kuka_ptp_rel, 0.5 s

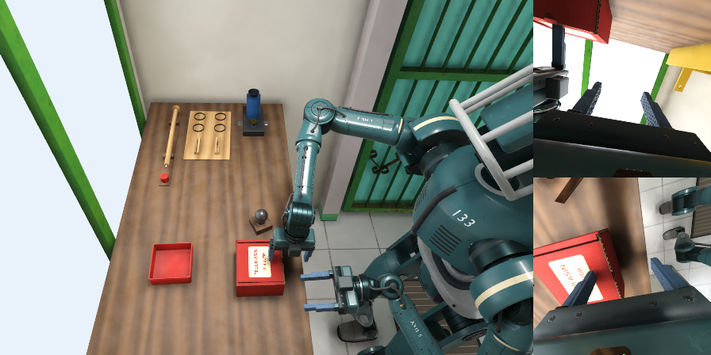R joints 92 26 -110 101 84 -71 -9, 441 -82 899, 6 -1 -100, -99 9 -6, 96. L joints 9 26 -59 129 -51 -67 66, 426 66 976, 99 -9 -13, 9 100 0, 70. Torso joints 428. Base. Camera 627 462 1878, -12 -66 -74, -99 13 5

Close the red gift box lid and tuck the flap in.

R: PTP_REL {A1 5.97, A2 1.05, A3 2.39, A4 2.29, A5 5.76, A6 -4.02, A7 -0.55}
L: PTP_REL {A1 -0.07, A2 0.01, A3 -0.05, A4 -0.02, A5 -0.15, A6 0.03, A7 0.08}
